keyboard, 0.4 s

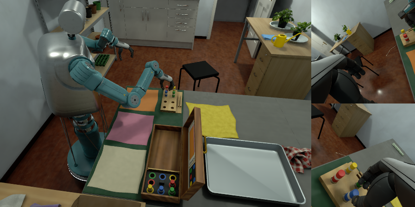R 80 834 1123, 0 100 -1, 99 0 13, 28, tips 15 25 124, 21 68 125, 4 68 125. L -218 699 1335, 8 100 4, -91 9 -41, 70, tips 15 -4 125, 21 -89 126, 4 -89 125. Base. Camera 927, 0 66 75, 100 0 0

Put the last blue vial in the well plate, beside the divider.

R> a1 f5
